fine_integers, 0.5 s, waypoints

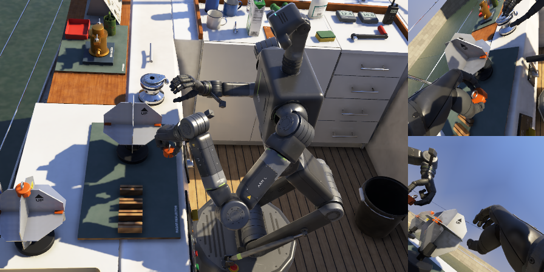R 378 -160 181, 86 47 -20, 13 18 98, 40, tips 15 19 124, 21 74 125, 4 74 125, -13 75 122, -27 76 109. L 415 135 181, 0 0 -100, -70 71 0, 33, tips 15 -22 124, 24 -70 125, 6 -71 125, -10 -43 56, -22 -41 51. Base. Camera 530 1277 1359, -14 -71 -69, -99 9 11
37783,-16003,18095,9379,17738,13722,4041,1501,1900,12437,2126,7449,12504,404,7434,12524,-1280,7478,12151,-2734,7627,10915,41505,13514,18090,-11964,29027,-47,3337,1469,-2190,12409,2376,-6990,12526,568,-7063,12497,-1018,-4280,5591,-2185,-4149,5135,0,0,0

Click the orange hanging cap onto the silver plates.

37771,-15990,18130,9367,17746,13712,4180,1500,1911,12438,2151,7443,12508,406,7452,12530,-1285,7495,12155,-2736,7644,10915,43824,10989,29793,-12574,28828,18,1864,1918,-6176,10779,2176,-4921,11898,498,-4990,11676,-1037,-4288,5577,-2115,-4061,5213,12,10,5
